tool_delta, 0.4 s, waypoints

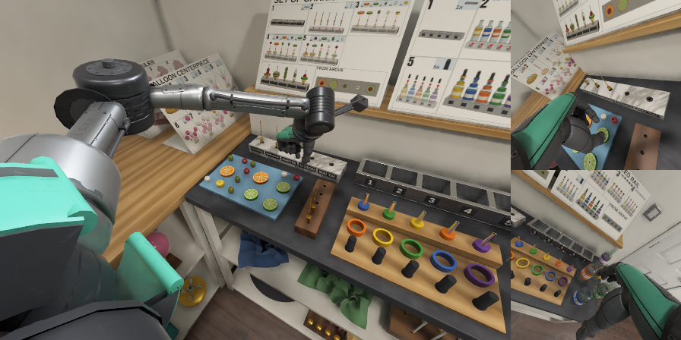R 384 235 89, 0 100 0, 65 0 76, 96, tips 15 -12 123, 21 106 124, 4 106 125, -13 107 122, -28 104 102. L 90 379 472, 7 100 4, 34 1 -94, 8, tips 15 -30 124, 15 -64 125, 7 -43 74, -10 -40 66, -22 -39 59. Base. Head 41 35. Camera 517, -6 66 75, 100 9 0

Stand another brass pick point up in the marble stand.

R500500501 L489602485500499498501t500500500i500500500m500500500r500500500l500500500 B500500500
